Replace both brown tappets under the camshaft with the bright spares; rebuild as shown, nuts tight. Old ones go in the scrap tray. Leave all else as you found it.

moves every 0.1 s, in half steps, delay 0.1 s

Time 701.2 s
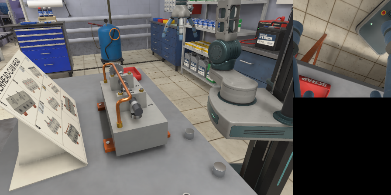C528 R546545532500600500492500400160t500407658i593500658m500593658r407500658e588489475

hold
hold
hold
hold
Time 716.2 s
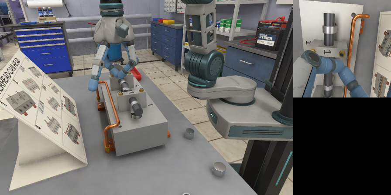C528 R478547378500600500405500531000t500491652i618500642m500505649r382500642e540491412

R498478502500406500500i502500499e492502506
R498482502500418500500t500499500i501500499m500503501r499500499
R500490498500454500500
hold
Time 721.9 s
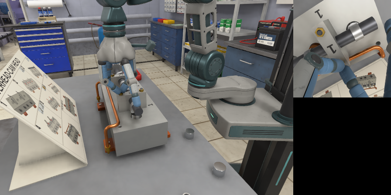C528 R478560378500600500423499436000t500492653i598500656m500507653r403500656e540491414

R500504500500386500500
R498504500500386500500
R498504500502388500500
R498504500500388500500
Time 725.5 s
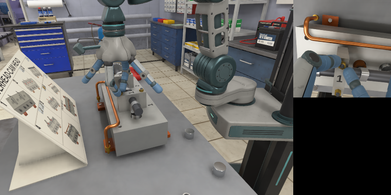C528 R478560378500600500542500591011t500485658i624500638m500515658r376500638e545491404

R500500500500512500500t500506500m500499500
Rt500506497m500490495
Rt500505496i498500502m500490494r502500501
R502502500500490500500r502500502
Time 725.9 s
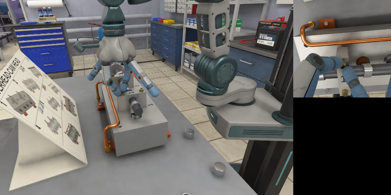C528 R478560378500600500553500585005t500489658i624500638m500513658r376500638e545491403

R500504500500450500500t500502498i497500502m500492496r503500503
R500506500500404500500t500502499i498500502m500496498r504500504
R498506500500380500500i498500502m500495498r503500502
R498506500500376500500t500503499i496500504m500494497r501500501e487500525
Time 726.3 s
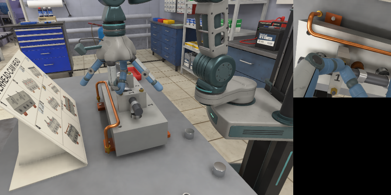C528 R478559378500600500510500600000t500493655i621500641m500507655r380500642e545491404

R498506500500376500500i497500502m500493497
R500506500500376500500t500504498i499500501m500492495
R500506498500376500500m500491495r501500501
R500508498500376500500t500505497m500489494
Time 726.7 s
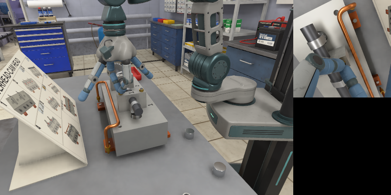C528 R478559378500600500436500577000t500493655i618500643m500507655r380500642e543490409

R500508498500376500500
R500508498502376500500t500507496m500487492
R500508498502376500500i499500501m500486492r501500501
R500508498500376498500t500508496m500485491
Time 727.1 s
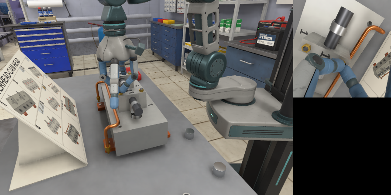C528 R478559378499600500401499488000t500493655i619500643m500507655r381500643e541491412

R500508498500376498500t500509495m500484490
R500508498502376500500t500510494i499500501m500483489r501500501
R500508498502376500500m500482488
R500508500500376500500t500511493i499500501m500481487r501500501
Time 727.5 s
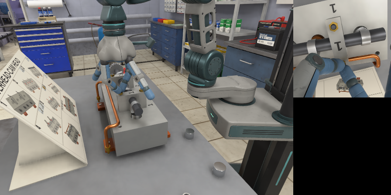C528 R478559378500600500439500421000t500493655i618500644m500507655r382500644e539491415

R500508500500376500500
R500508500500376500500t500513492i499500501m500479485r501500501
R500508500502376500500
R500508500502376500500t500514491i499500501m500477484r501500501
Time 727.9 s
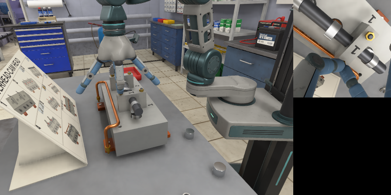C528 R478559378500600500534500406000t500493655i616500645m500507655r383500645e538492418

R500508500500376500500t500515491m500476483r501500501
R500508500500376500500
R500506500500376500500t500509494i502500499m500484489r499500499
R500504500500394500500t500497500i506500495m500500498r494500495
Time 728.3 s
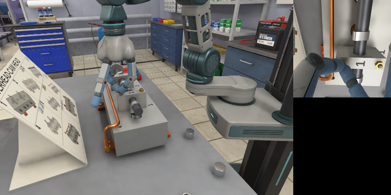C528 R478559378500600500595500468000t500493655i616500645m500507655r384500645e536492420

R500502500500476500500t500489502i508500493m500511502r492500493
R500498500500566500500t500487503i505500495m500514503r494500495
R500498500500612500500t500487504i504500496r496500496
R500500500500622500500t500496502
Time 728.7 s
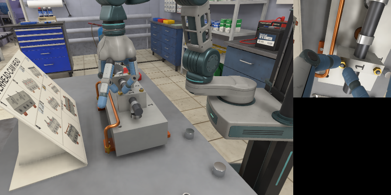C528 R478559378500600500594500466015t500482657i622500640m500516657r378500640e536493420

R500500500500622500500m500502500
R500500500500622498500t500502499
R500500500500622498500t500501499m500499500
R500500500500622500500
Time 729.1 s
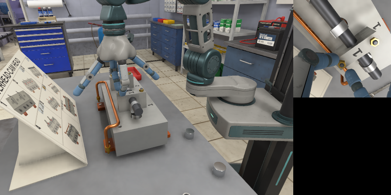C528 R478559378500600500532500405021t500480658i624500638m500520657r376500638e538492418

R500500500500622500500
R500500500500620500500
R500500502500620498500
R500500500500622498500
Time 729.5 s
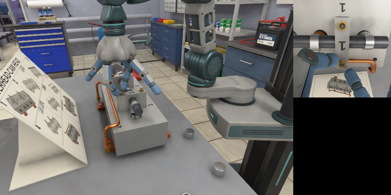C528 R478559378500600500456500410020t500480657i624500638m500519657r376500638e539491416

R500498500500622500500
R500500500500620500500
R500500500500620500500
R500500500500622500500
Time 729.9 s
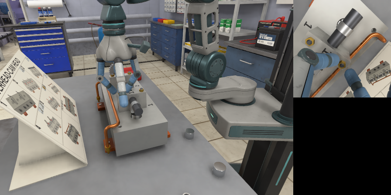C528 R478559378500600500401500489020t500480657i624500638m500519657r376500638e541491413

R500500500500622500500
R500500500500620500500
R500500500500620500500
R500500500500622500500
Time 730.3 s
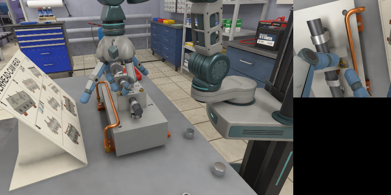C528 R478559378500600500422500563020t500480657i624500638m500519657r376500638e543491409

R500502500500622500500
R500504500500622500500t500504500m500495500e505500490
R500504500500620500500
R500502502500612500500t500505500m500495500
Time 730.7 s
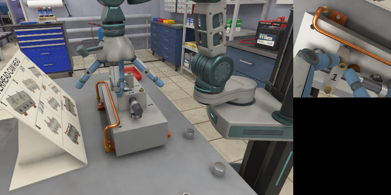C528 R478560378500600500512500599016t500482657i624500638m500517657r376500638e544491405

R502500500500572500500t500505500m500495500
Rt500505500m500495500
R500500500500504500500t500505500m500500499
Rt500512493i497500503m500482489r501500501
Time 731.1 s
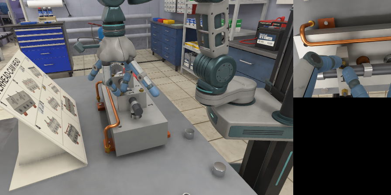C528 R478560378500600500552500585008t500486658i624500638m500514658r376500638e545491403

Rt500523484i495500504m500464473r504500504
R500502502500472500500t500522484i493500506r507500506
R498506500500424500500t500516489i493500505m500472480r507500506
R498506500500390500500t500517488i493500505m500472478r506500505
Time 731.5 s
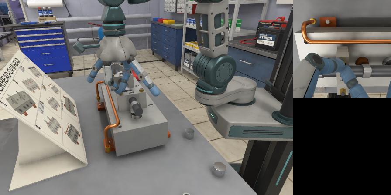C528 R478559378500600500540500592000t500493654i619500642m500507654r381500642e545491404

R498506500500378500500i493500505m500471478r506500504
R498506500500376500500t500518487i495500504m500470476r504500503
R498506498500376500500t500519486i495500504m500469475r503500502
R498506498500376500500t500520486i494500504m500468474r505500504
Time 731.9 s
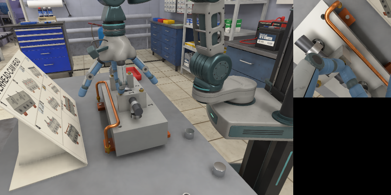C528 R478559378500600500465500594000t500493654i612500647m500507654r387500647e543490407

R498506498498376500500t500520485i493500504m500468473
R500506498498376500500t500521484i494500504m500467472
R500506498500376500500i495500503m500466471r499500499
R500506498500376500500t500522483i496500502m500465470
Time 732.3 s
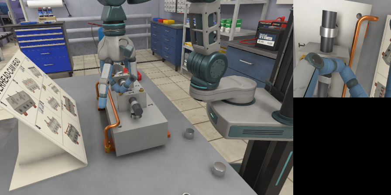C528 R478559378500600500402500521000t500493654i605500652m500507654r391500651e542491411

R500506498500376500500
R500506498500376500500t500523482i497500501m500464468
R500506498502376500500t500524482m500463467
R502506498502376500500t500525481i498500501m500463466
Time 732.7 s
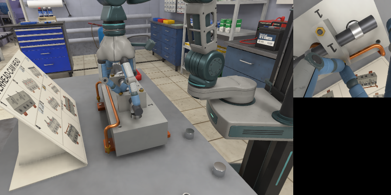C528 R478559378499600499416499446000t500492654i601500654m500507654r389500649e540491415

R502506498502376498500m500462465r501500500
R502506498500376498500
R502506500500376500500t500526480i498500501m500462464r502500501
R502506500500376500500r506500504
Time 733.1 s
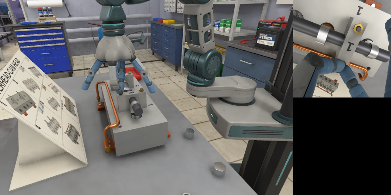C528 R477559378500600499501499400000t500492654i599500655m500507654r391500649e538492417

R502506500502378500500r507500504
R502508500502376500500
R502508500500376500500
R500506500500376500500t500523483i502500499m500465469r498500499
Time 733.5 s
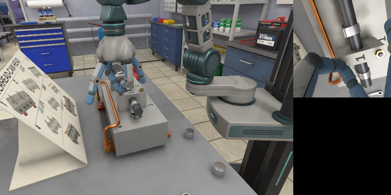C528 R478559378500600500579500439000t500492654i598500655m500507654r397500653e537492419

R500504500500376500500t500510493i512500494m500481486r490500494
R500502500500430500500t500494501i520500488m500504500r483500488
R500500500500526500500t500488503i519500487m500513503r483500487
R498498500500596500500t500489504i516500487m500513504r487500490
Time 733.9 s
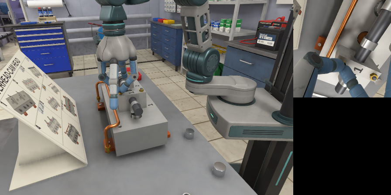C528 R478559378500600500600500495000t500491654i611500648m500507653r386500646e536493421

R500498500500618500500t500492503i510500492m500511504r493500494
R500500500500622500500i505500496
R500500500500622500500t500499500i502500498
R500500500500622498500
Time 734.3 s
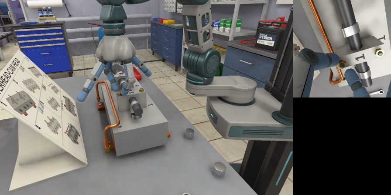C528 R478559378500600500562500421020t500480658i624500638m500520658r376500638e537492419

R500500500500622498500
R500500500500622500500m500499500
R500500500500622500500
R500500500500620498500
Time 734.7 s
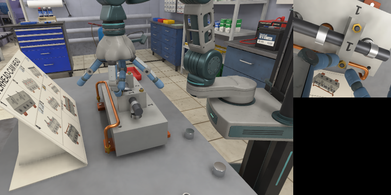C528 R478559378500600500477500403020t500480657i624500638m500520658r376500638e539491417

R500500502500620498500
R500500502500622500500
R500500500500622500500
R500500500500620500500m500501500
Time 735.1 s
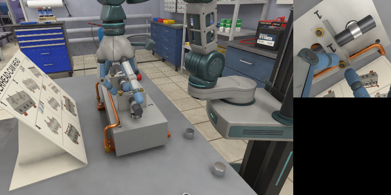C528 R478559378500600500409500458020t500480657i624500638m500519658r376500638e540491414

R500500500500620500500
R502500500500622500500
R500500500500622500500
R500500500500622500500
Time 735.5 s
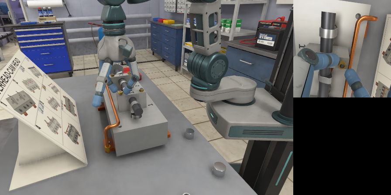C528 R478559378500600500410500544020t500480657i624500638m500520658r376500638e542491410

R500500500500620500500
R500500500500620500500
R500504500500622500500
R500504500500622500500t500505500m500495500
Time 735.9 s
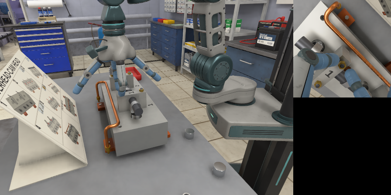C528 R478559378500600500478500598021t500480657i624500638m500520658r376500638e544491406

R500502500500620500500
R500500500500594500500t500505500m500495500
R500500500500548500500t500505500m500494500
Rt500505500m500494500
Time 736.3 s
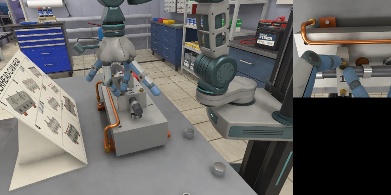C528 R478560378501600500551500586011t500485657i624500638m500515658r376500638e545491403

Rt500501500m500498499
Rt500512492i499500501m500479487r502500502
R500502500500490500500t500524483i497500503m500463471r505500504
R500502500500450500500t500531476i494500505m500454458r507500506
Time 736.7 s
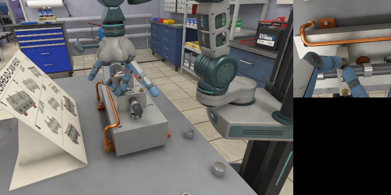C528 R478560378500600500553500585007t500487657i624500638m500514658r376500638e545491402

R500506500500404500500t500523483i493500505m500465468r507500506
R500508500500382500500t500524482i493500505m500464466r507500505
R500508500500376500500t500524481i493500505m500463465r507500505
R500508500500376500500i494500504r507500505e488500527
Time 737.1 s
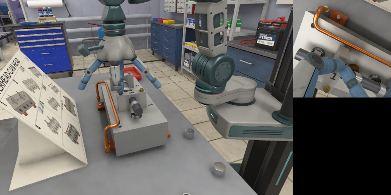C528 R478559378500600500487500599000t500493654i616500644m500507654r385500646e545490405

R500508498500376500500i494500504r507500505
R500508498500376498500i495500504r507500505
R500508498500376498500
R500508498500376500500i495500503
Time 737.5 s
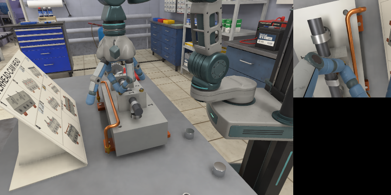C528 R478559378500600500414500552000t500493654i609500649m500507654r393500652e543490410

R500508498500378500500i493500504r500500499
R500508498500378500500i493500504r499500499
R500508498500376498500i495500503r500500499
R500508498502376500500i495500503r504500502
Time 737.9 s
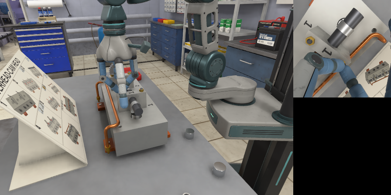C528 R478559378499600499406499466000t500493654i603500653m500507654r394500652e541491413

R500508498502376500500i495500503r506500503
R500508500500376500500t500525481r507500503
R500508500500376498500
R500508500500376500500
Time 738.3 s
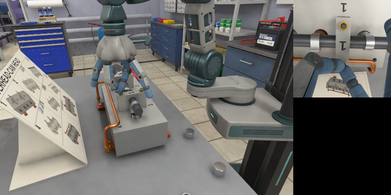C528 R478559378500600499468499405000t500493654i598500656m500507654r401500655e539491416

R500508500502376500500
R500508500502376500500
R500508500500378500500
R500508500500378500500
